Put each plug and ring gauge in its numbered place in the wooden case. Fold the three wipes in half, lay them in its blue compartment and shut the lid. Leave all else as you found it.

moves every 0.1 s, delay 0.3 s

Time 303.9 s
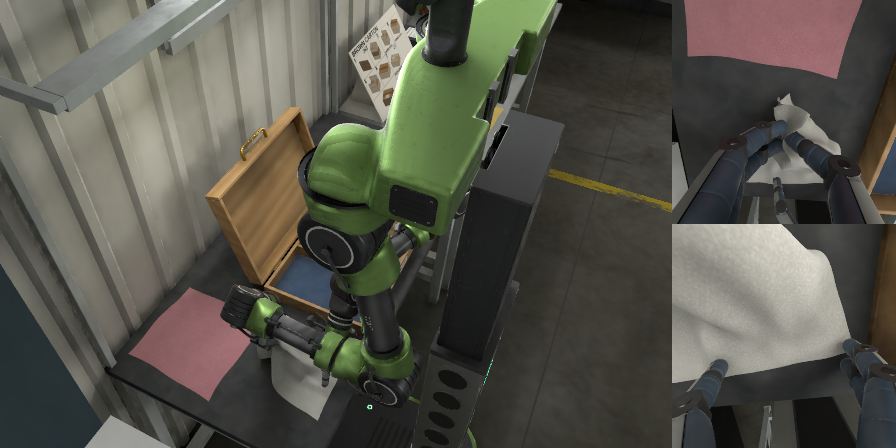C546 R499836451501600502545498589124t500429646i512570647m488570647e569757520 L456816453500600500545500589000t500509646i512495648m488494647e524756396

R499501498
R500502499
hold
R501502500
hold
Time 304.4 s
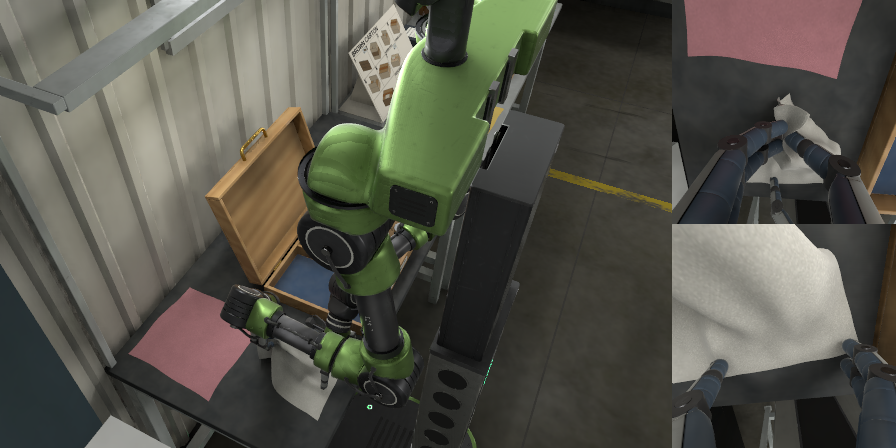C546 R498836450501600502545498589124t500429646i512570647m488570647e568757519 L456816453500600500545500589000t500509646i512495648m488494647e524756396

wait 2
R500500500
R500499501500499500500t500504501i500497501m500497501
R499498502499498500500t500501500i500498500m500499500
R499497504499497500500t500505501i500496501m500496501
R499498505499496501500t500510503i500492502m500492502
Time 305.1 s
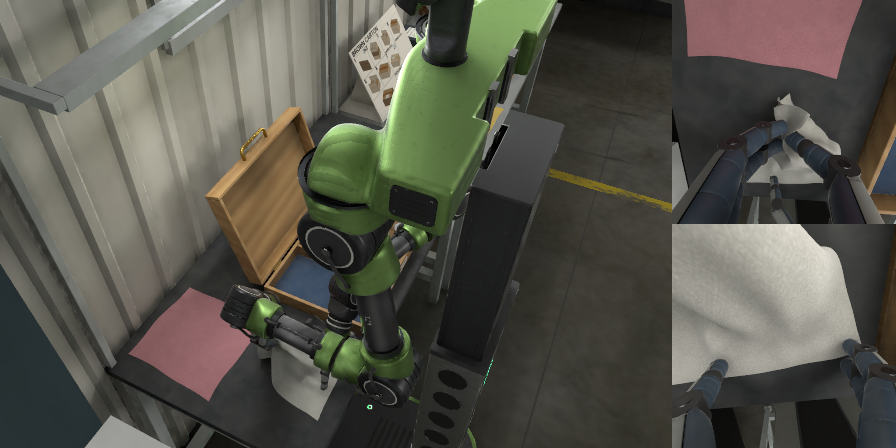C546 R498837450501600502545498589124t500429646i512570647m488570647e568757519 L456816453500600500545500589000t500509646i512495648m488494647e524756396

R498499505500496501500t500499499i500501499m500501499
R498500505500496500500i500502499
R498501504500496500500t500494498
R499502503m500502499
R499502503500498500500i500501500
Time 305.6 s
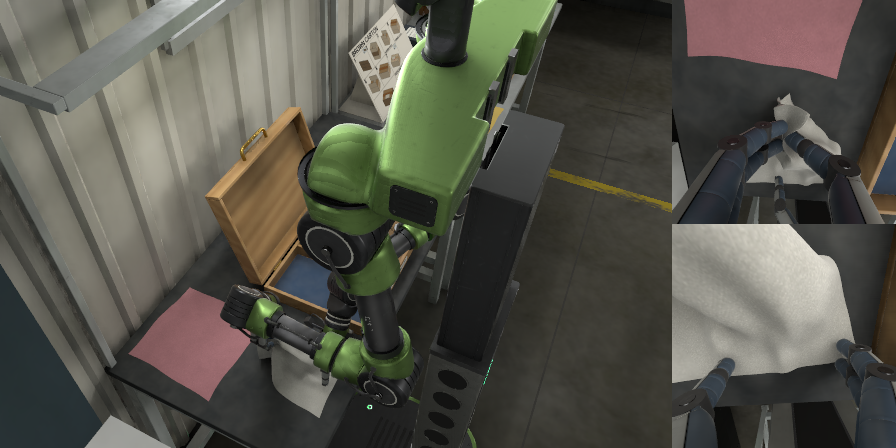C546 R497836452500600501541499591113t500435647i512565648m488565648e569757519 L456816453500600500545500589000t500509646i512495648m488494647e524756396

hold
hold
hold
hold
hold
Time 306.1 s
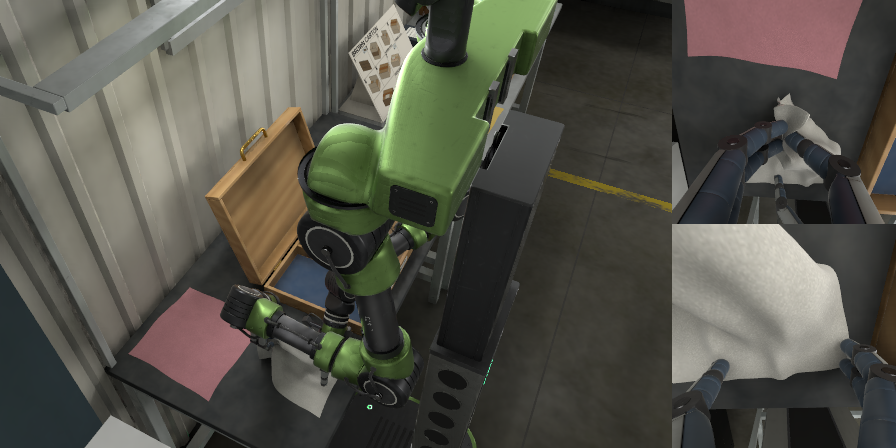C546 R497837453501600501538499593121t500430646i512568647m488568646e569757518 L456816453500600500545500589000t500509646i512495648m488494647e524756396

R501501500
R501502500
R501503500
R500503500
R500503500
R501503500
hold
R501502500
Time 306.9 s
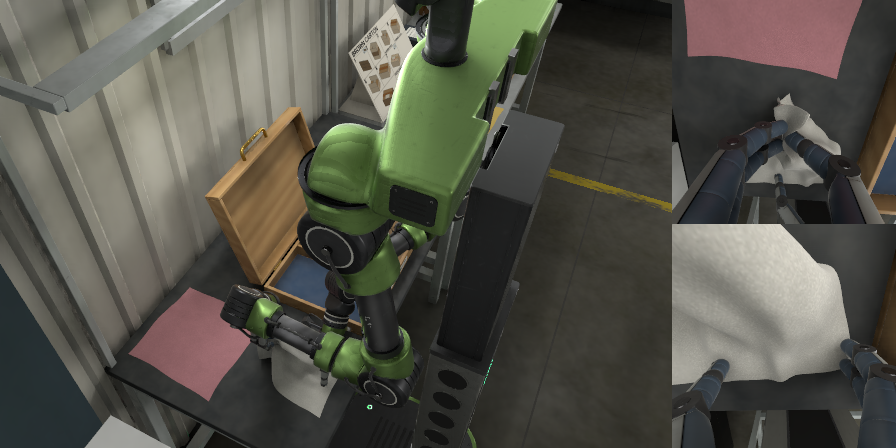C546 R497837453501600501537499593121t500430646i512568647m488568646e569757518 L456816453500600500545500589000t500509646i512495648m488494647e524756396

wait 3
R501499500500500500500t500499500
R501497500
R501495500
R500492500
R500490499
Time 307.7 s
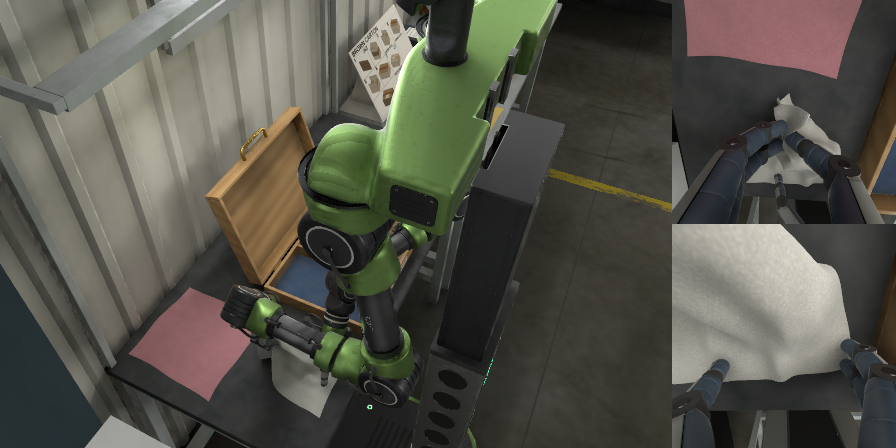C546 R497837453500600500537500593121t500430646i512569647m488569646e569757518 L456816453500600500545500589000t500509646i512495648m488494647e524756396

R499489498t500501500
R498491494
R496492489500501500500
R493494483
R491496478500502500500
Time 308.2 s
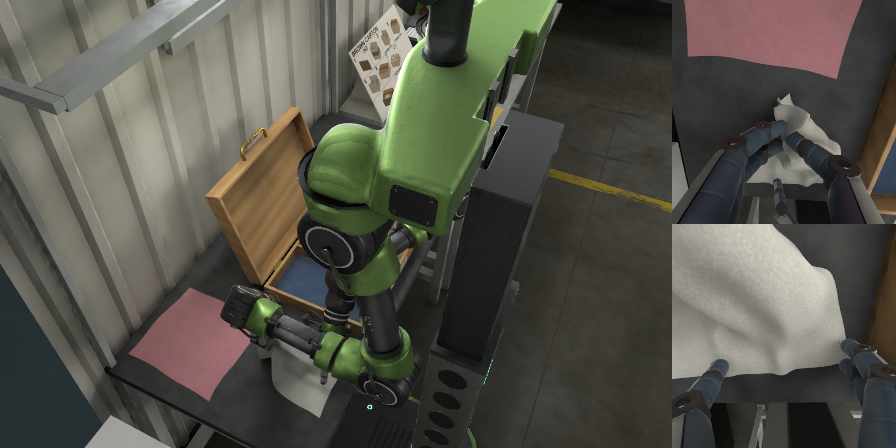C546 R497834452500600500537500593121t500430646i512568647m488569646e570757519 L456816453500600500545500589000t500509646i512495648m488494647e524756396

R490498475500502500500
R490498474500502500500
R489498474500502501500
R490499476499502501500
R492500480499502501500
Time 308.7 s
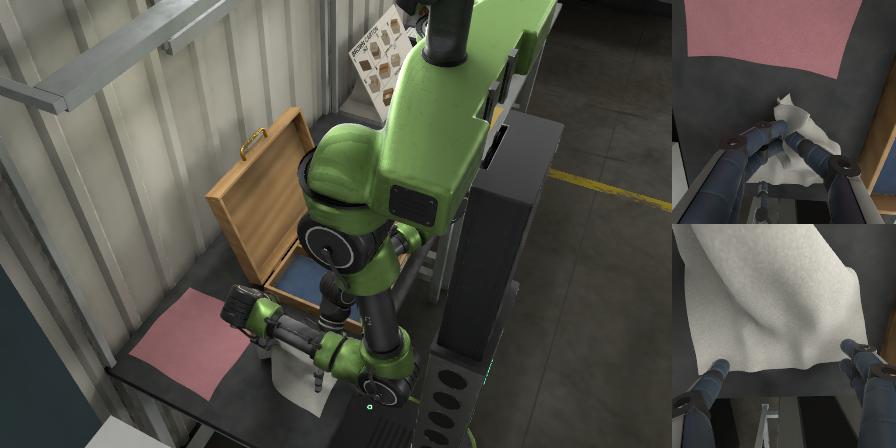C546 R493832445500600500539499592121t500431646i512568647m488569646e565758516 L456816453500600500545500589000t500509646i512495648m488494647e524756396

R494502484
R497505491500501500500
R499507495
R500509499
R500509500
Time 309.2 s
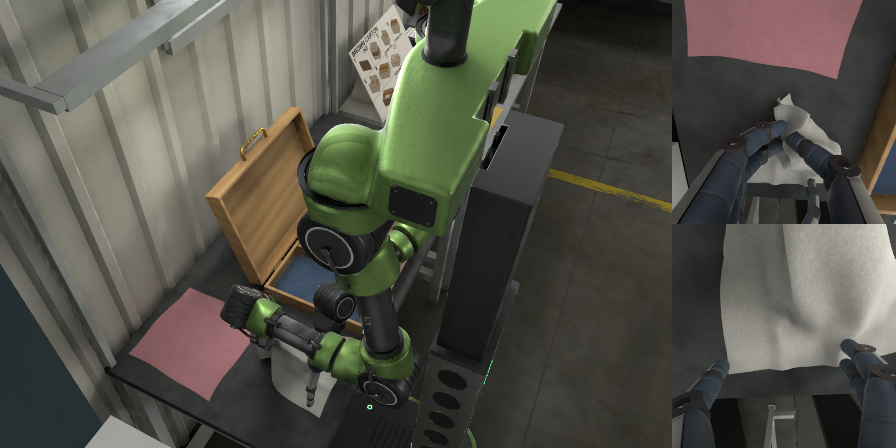C546 R489832436499600500542500591121t500431646i512568647m488569646e558759511 L456816453500600500545500589000t500509646i512495648m488494647e524756396

R501507500
R501505500
hold
hold
hold
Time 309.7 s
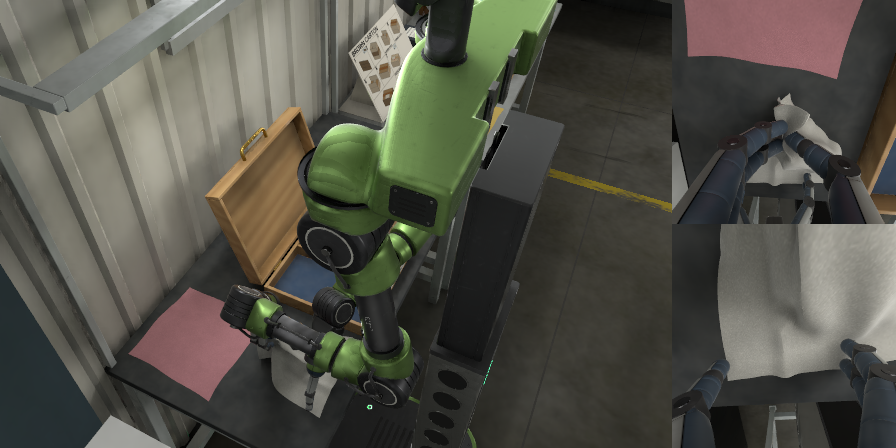C546 R489836435500600500542500591121t500431646i512568647m488569646e556759510 L456816453500600500545500589000t500509646i512495648m488494647e524756396

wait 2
R501501500
R501502500
R500503500
R500503500
R500503500
R501503500
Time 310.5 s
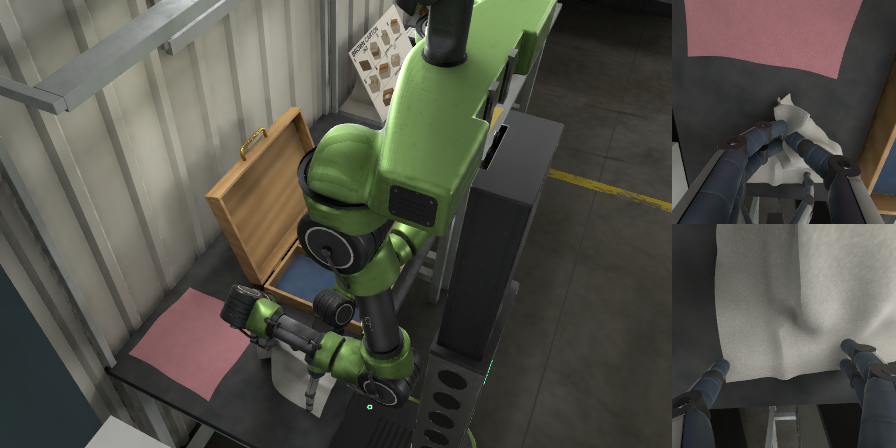C546 R489837435500600500542500591121t500431646i512568647m488569646e556759509 L456816453500600500545500589000t500509646i512495648m488494647e524756396

R501503500
hold
Rt500499500
Rm500499501
hold
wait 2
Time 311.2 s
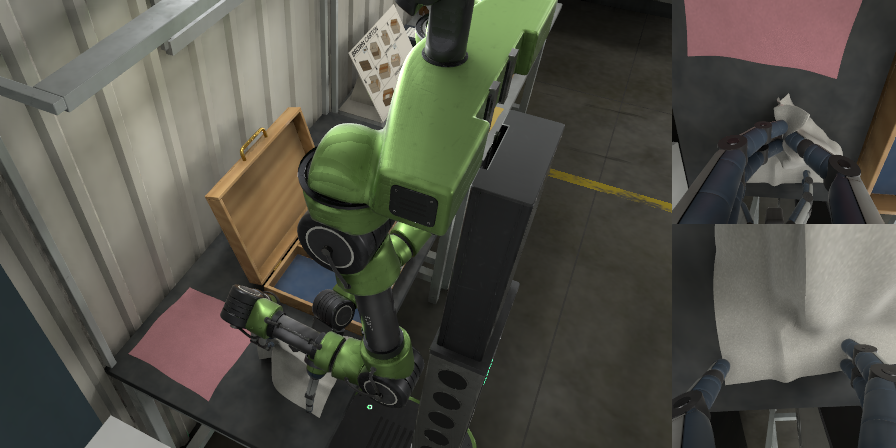C546 R489838435500600500542500591121t500431646i512569646m488569647e556759509 L456816453500600500545500589000t500509646i512495648m488494647e524756396

R501502499t500507499i500491500m500491500
R500502498t500504501i500496501m500497501
R499502497t500514503i500489503m500489503
R499502496t500524503i500481503m500480503
R499502496t500525502i500478503m500478503
R500503497t500521501
R500504497t500517499i500483500m500483500
R500505497t500511498i500487499
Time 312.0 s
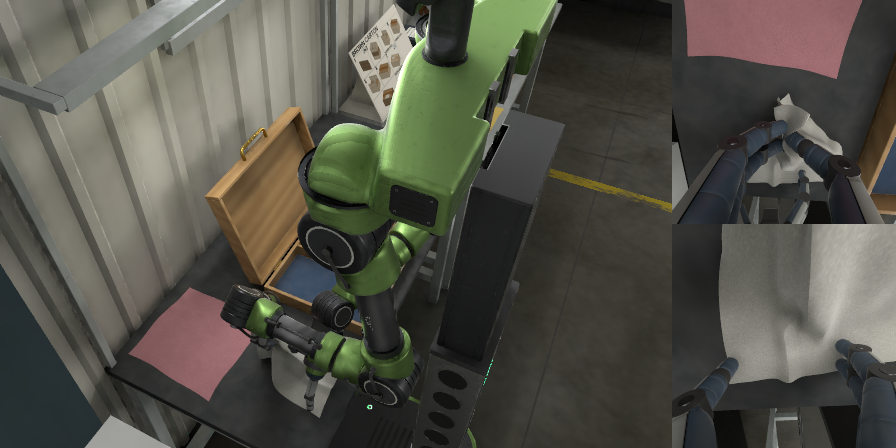C546 R488837433500600500542500591093t500448648i512557648m488558648e555759508 L456816453500600500545500589000t500509646i512495648m488494647e524756396

R500505497t500505498i500491499m500491499
R500504497t500504498i500491498m500490498
R499504496i500492499m500489499
R499503496t500501499m500491499
R499503496t500501500i500493500m500492500
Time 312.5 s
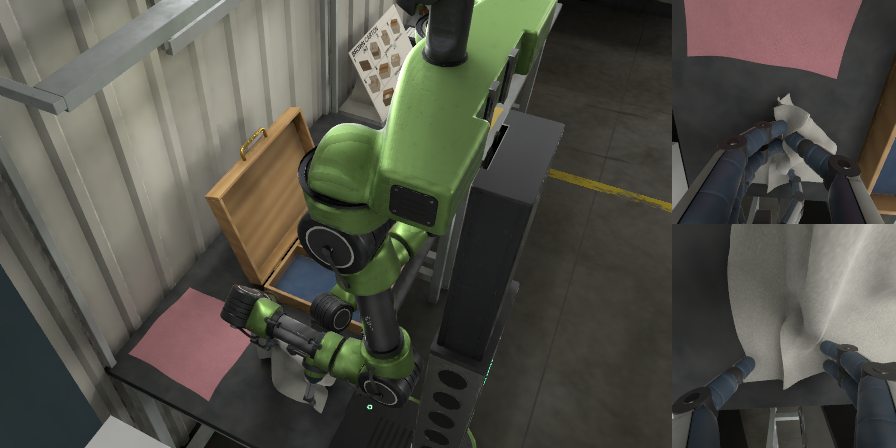C546 R488837432500600501542500591072t500459646i512547648m488550648e554759507 L456816454500600500545500589000t500509646i512495648m488494647e524756396

R499503495i500494500
R499502495t500499500m500495500
R499502495i500494500m500495500
R499503496
hold
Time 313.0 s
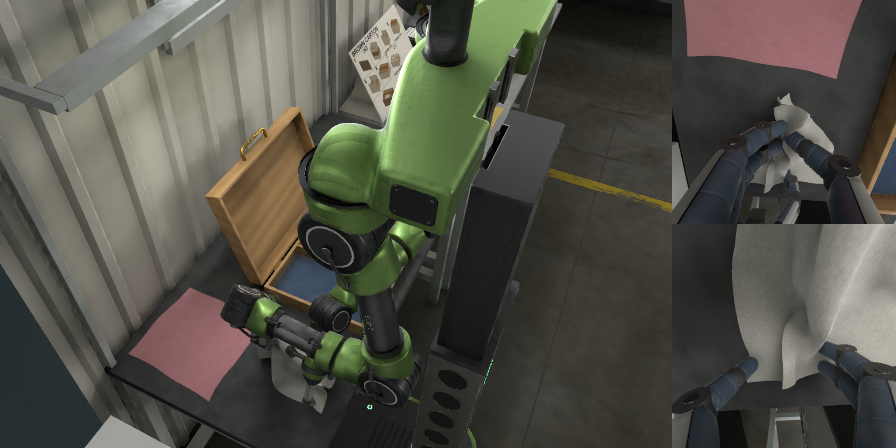C546 R487837431500600501542499591063t500463645i512544647m488544647e553759506 L456816454500600500545500589000t500509646i512495648m488494647e524756396

hold
Ri500495500
Rt500497501
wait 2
R500500499i500496500m500496500
R500498500t500495500i500497500m500497500
R501496500t500494500i500499500m500498500
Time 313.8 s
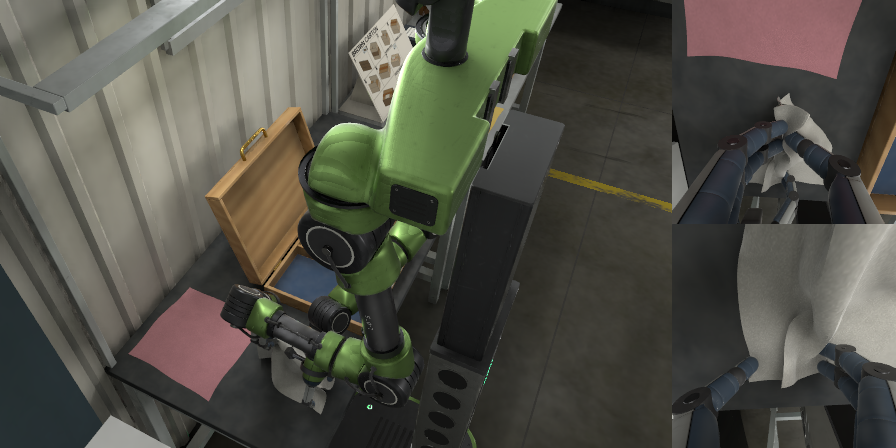C546 R487837430500600501542499591063t500463645i512543647m488544646e552759505 L456816454500600500545500589000t500509646i512495648m488494647e524756396

R501494501i500501500m500501500
R502493502501500501500m500501500
R503491503501500502500
R504490503501500503500
R505489504501500504500
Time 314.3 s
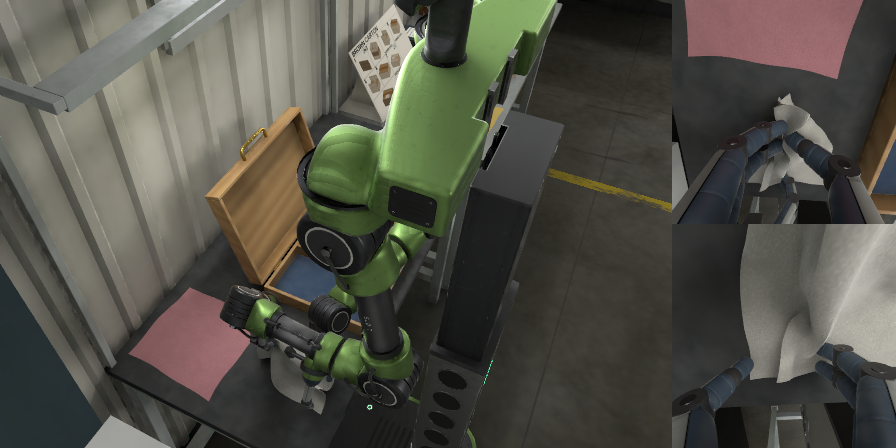C546 R487836430500600500542500591067t500458645i512541647m488542646e553759506 L456816453500600500545500589000t500509646i512495648m488494647e524756396

R504489504502500505500
R504489505502500505500
R502489505503500506500
R501488505503500506500
R500489505504500507500
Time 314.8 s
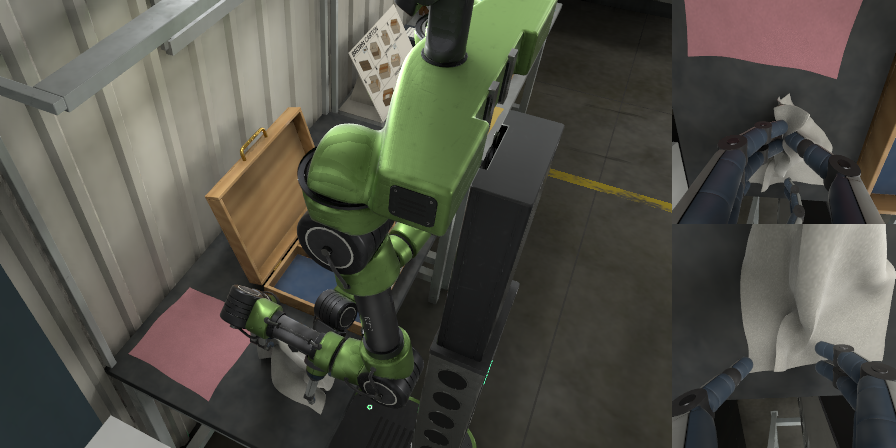C546 R488832432495600502542500591067t500457645i512542647m488542646e555759509 L456816453500600500545500589000t500509646i512495648m488494647e524756396

R498489505504500507500
R497490505504500508500
R496490504503500507500
R497493504503500506500
R498495503502501504500
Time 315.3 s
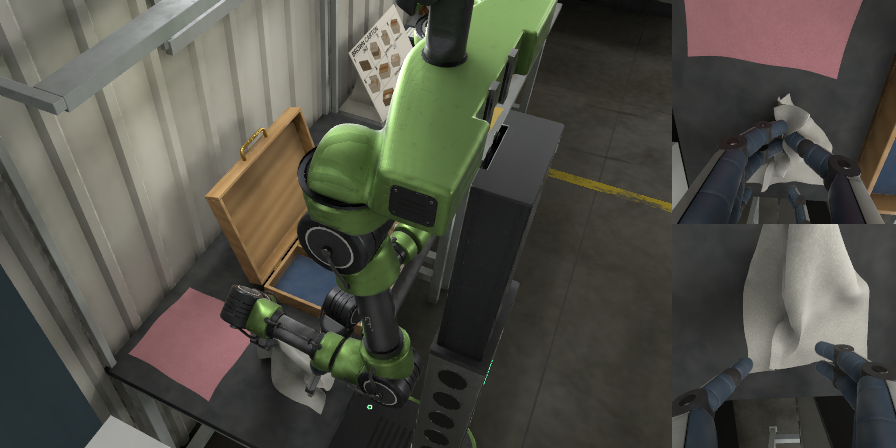C546 R487827434484598508542500591067t500457645i512542647m488542646e558759512 L456816453500600500545500589000t500509646i512495648m488494647e524756396

hold
hold
R501499500500500501500
hold
hold
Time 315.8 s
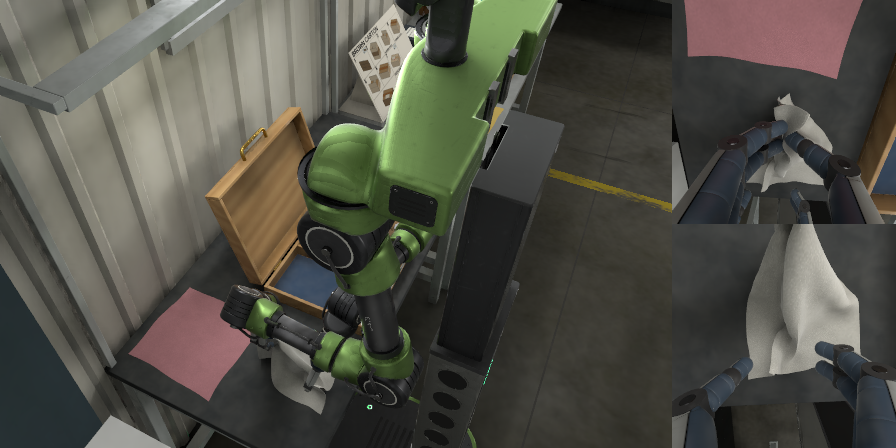C546 R486825435479597510543500590067t500457645i512542647m488542646e558759513 L456816453500600500545500589000t500509646i512495648m488494647e524756396

hold
R500500501t500508500i500492500m500492500
R501500502t500512500i500488500m500488500
R501500503t500512500i500488500m500488500
R501500504t500511500i500489500m500488500
R501500505501500500500t500506499i500496499m500496499
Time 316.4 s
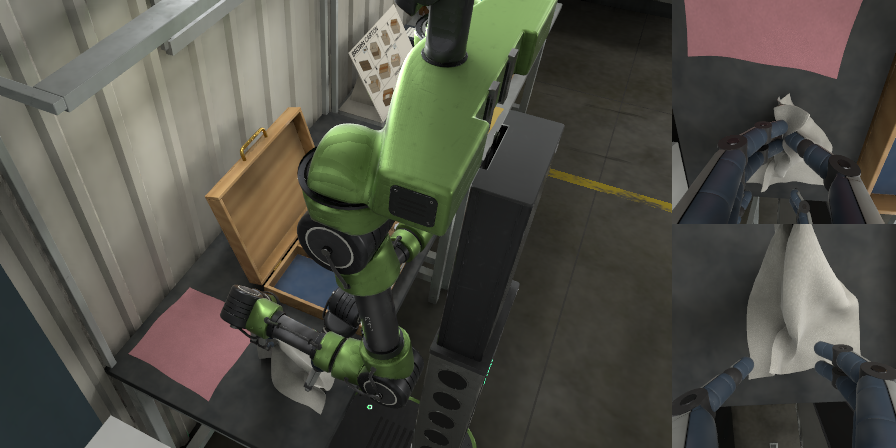C546 R486824435478597510543500590061t500460645i512539647m488539647e558759513 L456816453500600500545500589000t500509646i512495648m488494647e524756396

R502500505t500503500i500497500m500498500
R502500505t500505499i500496499m500497499
R502500505t500512497i500490498m500490498
R501500505500499500500t500502500i500499500m500499500
R501501505t500507498i500494499m500494499
